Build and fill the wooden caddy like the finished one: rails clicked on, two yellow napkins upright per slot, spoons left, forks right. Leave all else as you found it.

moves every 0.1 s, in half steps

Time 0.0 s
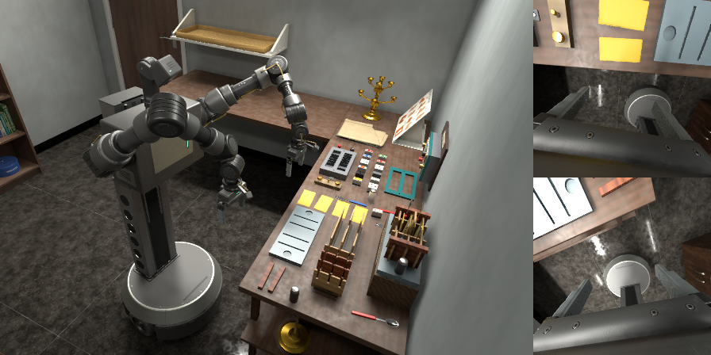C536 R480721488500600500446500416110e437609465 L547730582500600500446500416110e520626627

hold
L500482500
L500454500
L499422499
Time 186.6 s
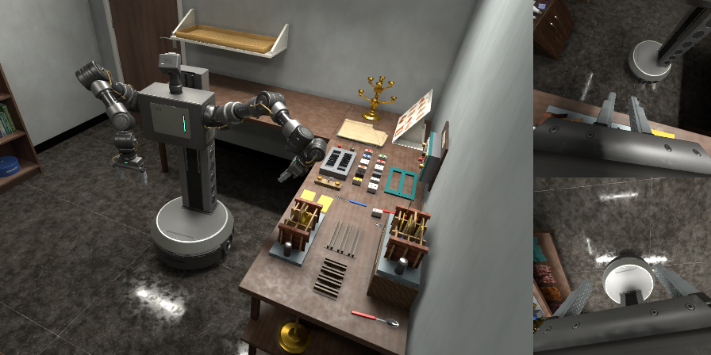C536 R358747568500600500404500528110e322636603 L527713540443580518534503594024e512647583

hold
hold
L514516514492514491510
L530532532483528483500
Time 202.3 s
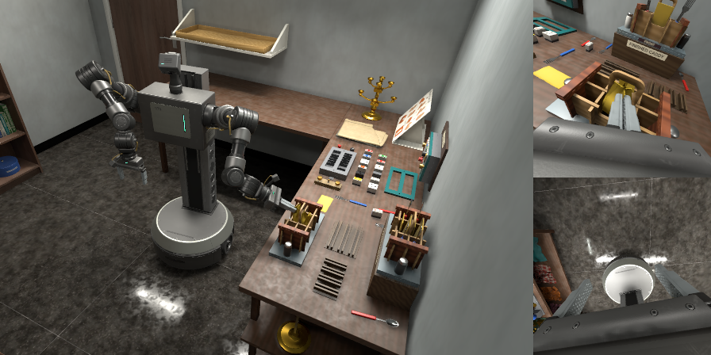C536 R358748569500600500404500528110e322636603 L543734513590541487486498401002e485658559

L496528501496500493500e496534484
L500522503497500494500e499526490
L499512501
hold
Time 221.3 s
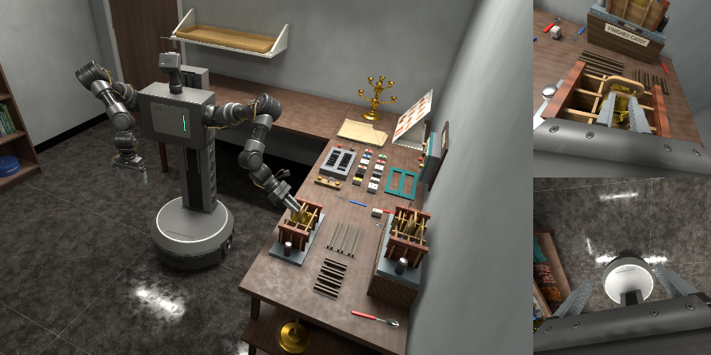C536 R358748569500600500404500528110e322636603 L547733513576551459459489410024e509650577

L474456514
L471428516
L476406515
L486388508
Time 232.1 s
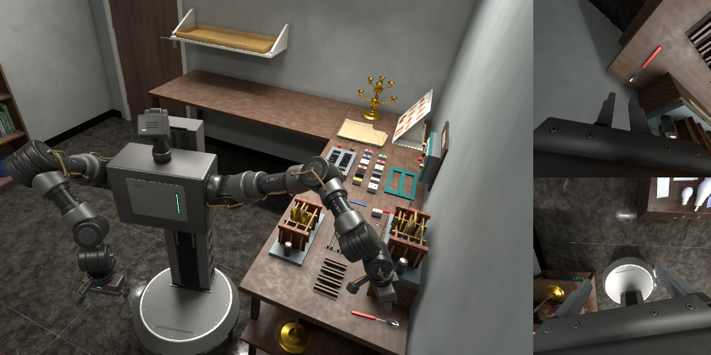C536 R391748407500600500401500516110e352636437 L602721397537593503490501600024e549646450

L508528517477430511500e513520499
L508528517480430511500e508516500
L509526519480430511500e514520500
L508526520481430509500e514520503
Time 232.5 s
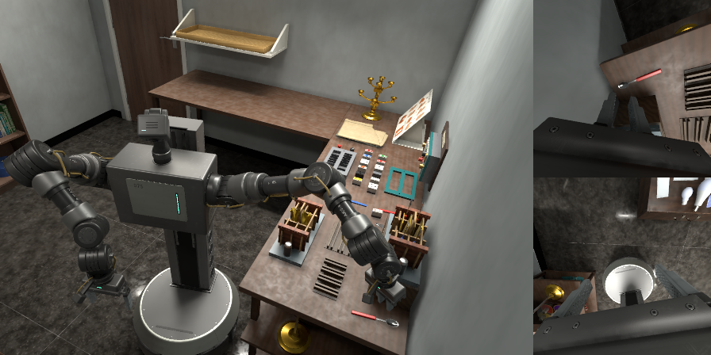C536 R391747407500600500401500516110e352636437 L604726401528596505444513582024e552649450

L508526520483430508500e514520503
L507526519484430507500e514522503
L508526517486428508500e511520503
L507526519486428508500
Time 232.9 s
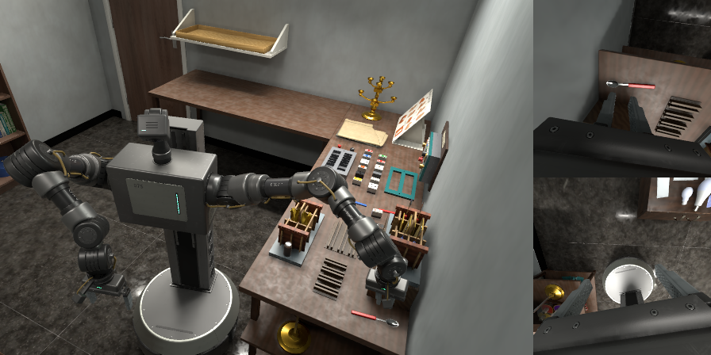C536 R391748407500600500401500516110e352636437 L605732404520598506411516543024e554654451

L507524519487428507500e514522503
L507524519488428508500e513522505
L508524520488428508500e511518503
L507524519490428507500e511518506
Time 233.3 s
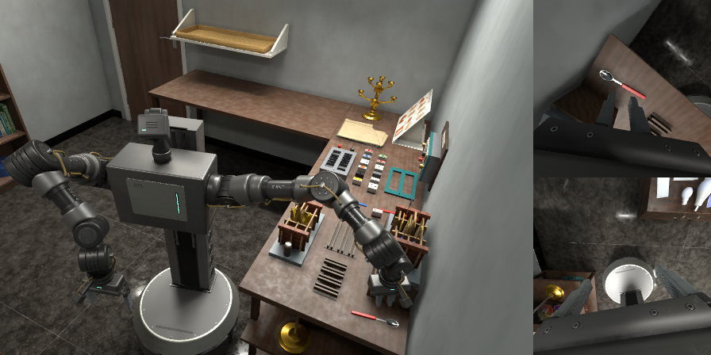C536 R391748407500600500401500516110e352636437 L607737408512599505401512493024e557658451

L507522519493428507500e510520507
L507522519493426507500e511520503
L507522519493428507500e514524506
L505522520496428507500e511522506
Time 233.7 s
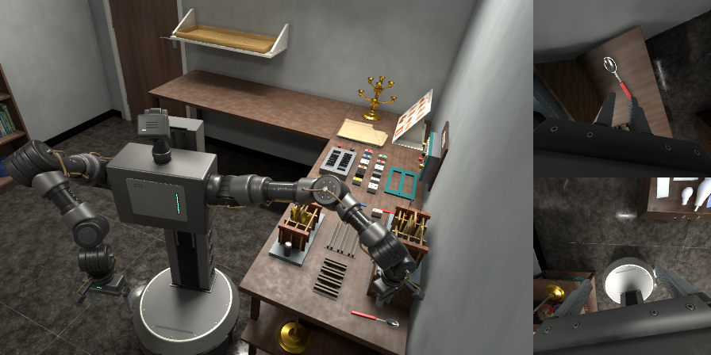C536 R391748407500600500401500516110e352636437 L608742412505600504417506445024e559662452

L507522521496428507500e513522505
L508520520496426507500e511516509
L508526517497430508500
L521544508498442507500
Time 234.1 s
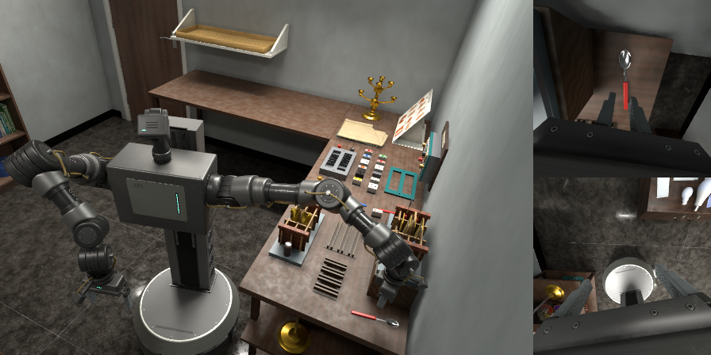C536 R391748407500600500401500516110e352636437 L610746416497600502454501411024e562667454

L535564497498456504500
L538564491501476501500
L530548491500490500500
L514522492
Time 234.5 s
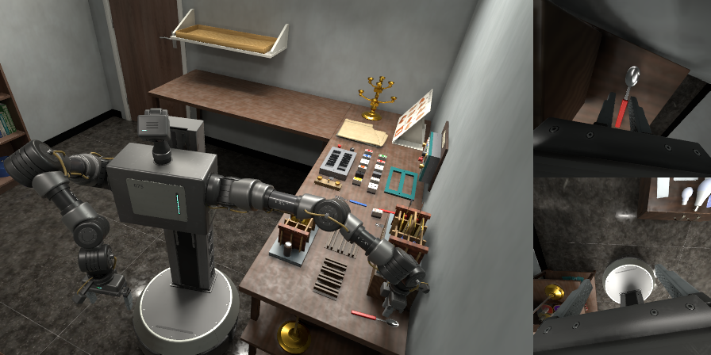C536 R391748407500600500401500516110e352636437 L616758415495600502474501403024e561679446

hold
L500498500
hold
hold
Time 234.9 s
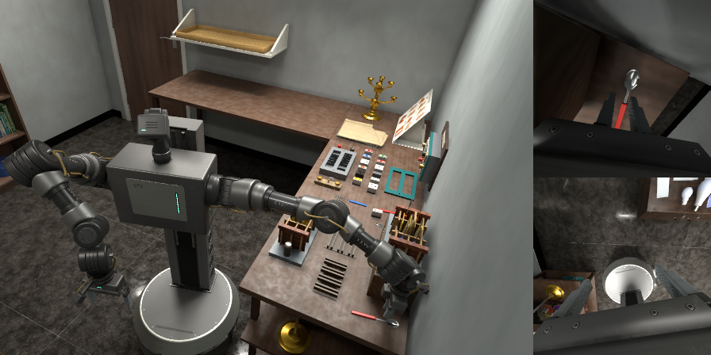C536 R391748407500600500401500516110e352636437 L617759415495600501474500403024e561680446

hold
hold
hold
hold
L499498499
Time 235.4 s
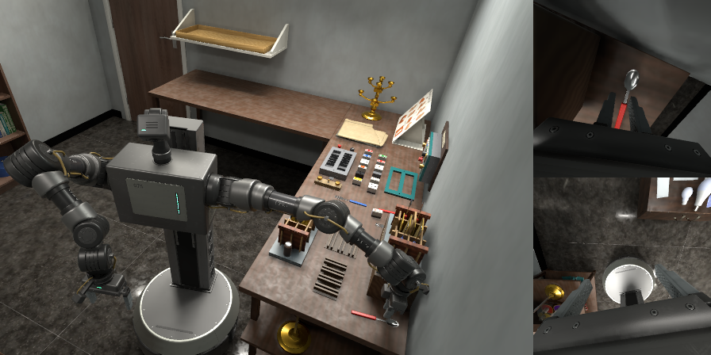C536 R391748407500600500401500516110e352636437 L617759414495600501474500403024e561680446

hold
hold
hold
L489514491
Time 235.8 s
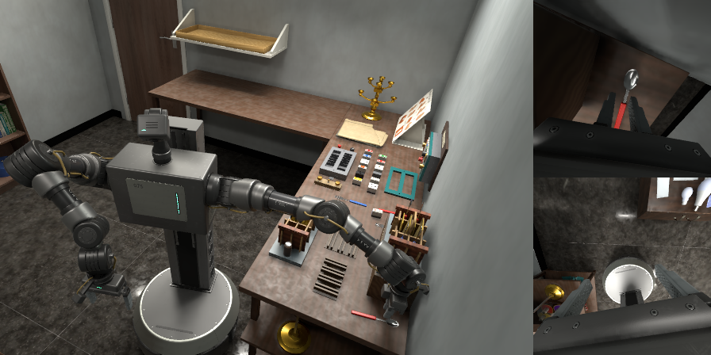C536 R391748407500600500401500516110e352636437 L617759414495600501474500403024e561679446

L481532485
L482544487
L492544494
L497528500
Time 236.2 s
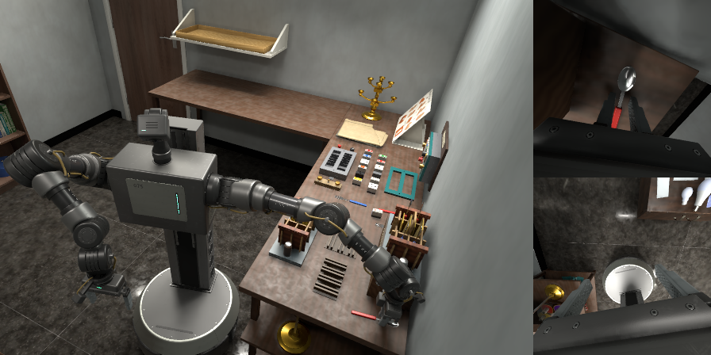C536 R391748407500600500401500516110e352636437 L614767412495600502474500403024e562682446

hold
L500500500500502500500
L500500500500500500476
L500500500500500500500
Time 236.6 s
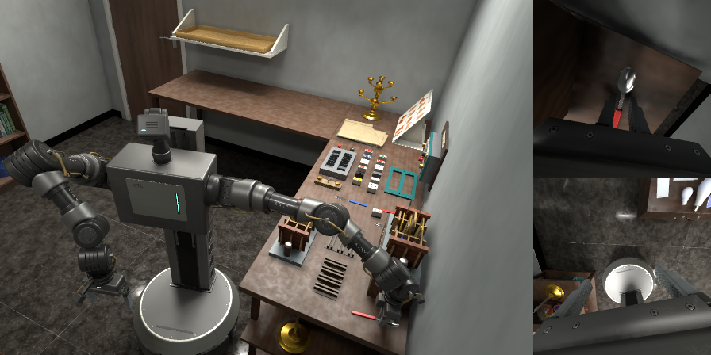C536 R391748407500600500401500516110e352636437 L614768412495600501474500404014e562683446

hold
hold
hold
hold
L500476500
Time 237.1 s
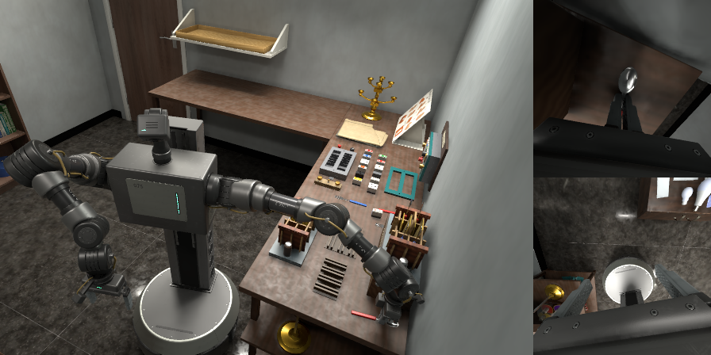C536 R391748407500600500401500516110e352636437 L614768412495600501474500404005e562683446

L500446500
L500412500
L501392501
L503374503
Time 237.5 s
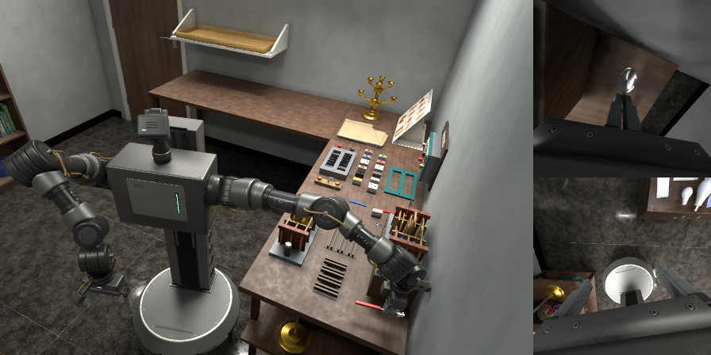C536 R391748407500600500401500516110e352636437 L615749412495600501474499404005e560675445

L503366503
L503366503
L503378503
L501406501
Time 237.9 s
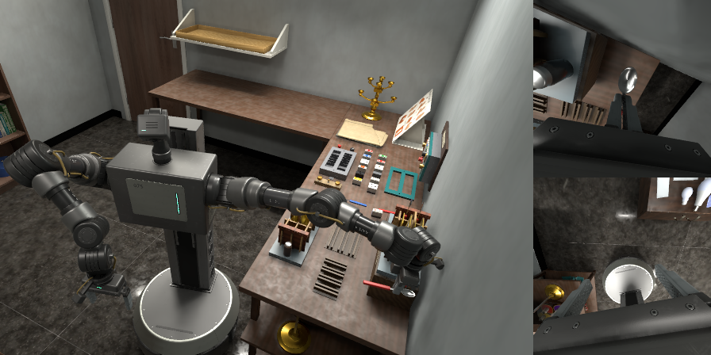C536 R391748407500600500401500516110e352636437 L615723413495600501474500404005e554666440

L501438501
L501470501
L500490500501502501500
hold
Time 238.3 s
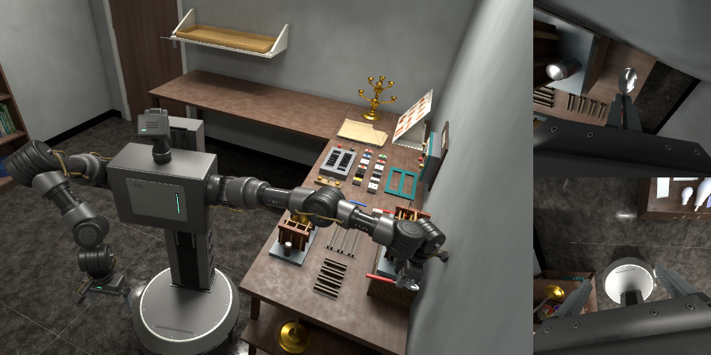C536 R391748407500600500401500516110e352636437 L615718413495600502473500404005e553664439

hold
hold
R500498500 L500496503
R500490500e500490500 L500490503e499488501
R500478500e500478500 L500478500e500476500
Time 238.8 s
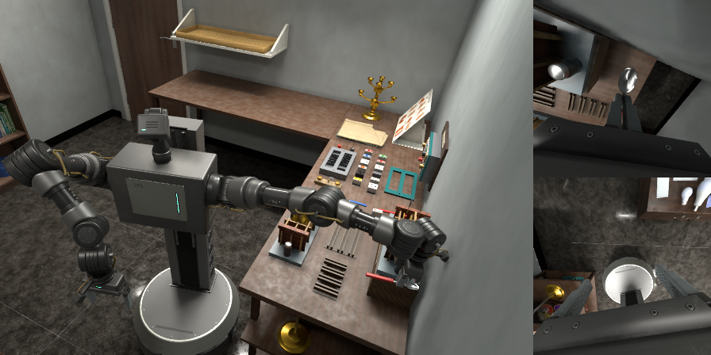C536 R391746407500600500401500516110e352635437 L615717413495600502473500404005e553663439

R499466501e500466500 L499466499e500464500
R499458501e500458500 L499458501e500458500
R499450501e499452501 L499448501e500454500
R500444500e498448504 L500442500e499452499
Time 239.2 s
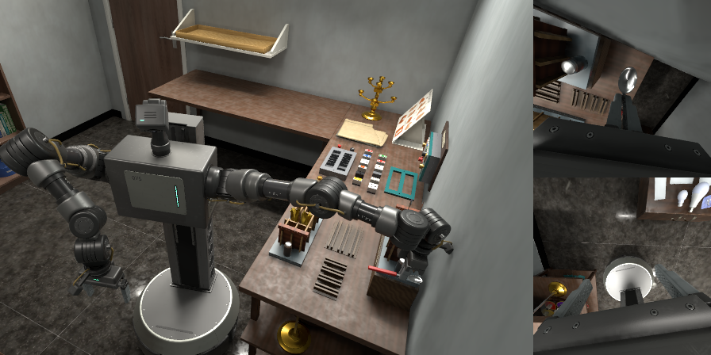C536 R391737407500600500401500516110e352627437 L615707413495600502473500404005e553655439

R500448500e500452503 L500448500e499454499
R500452500e500454503 L499452501e500454500
R500458500e500458500 L499456501e500456500
R500456500e500456500 L500454500e500456500
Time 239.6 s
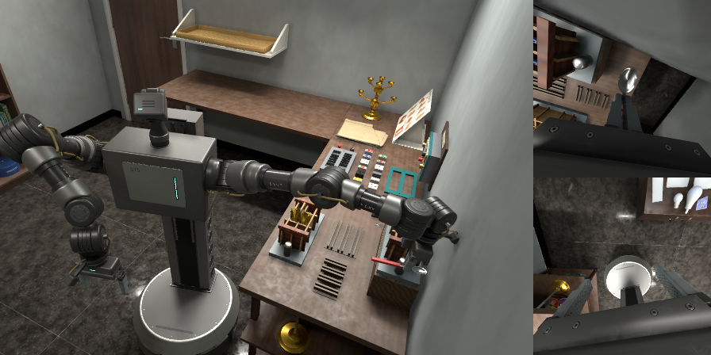C536 R391727407500600500401500516110e351617438 L615697413495600502473500404005e552646439

R499460501e500458497 L500458500e500458500
R499456501e500456500 L500456500e500456500
R499456501e500456500 L500456500e500456500
R500456500e500456500 L500456500e500456500
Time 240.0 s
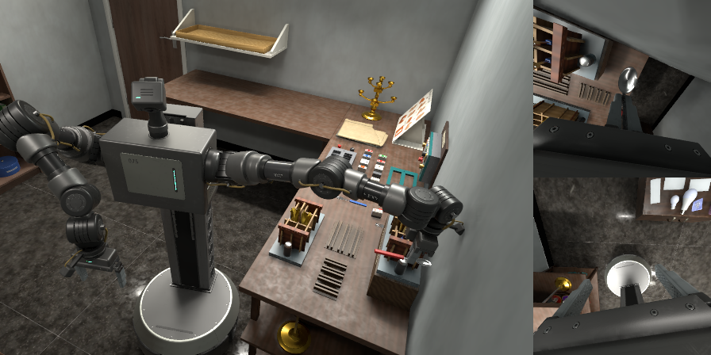C536 R391718407500600500401500516110e351608438 L615689413495600502473500404005e552637439

R500456500e501456499 L499456501e500456500
R500456500e501456499 L499456501e500456500
R500452500e500454500 L500452500e500452500
R500456500e500456500 L500454500e500454500
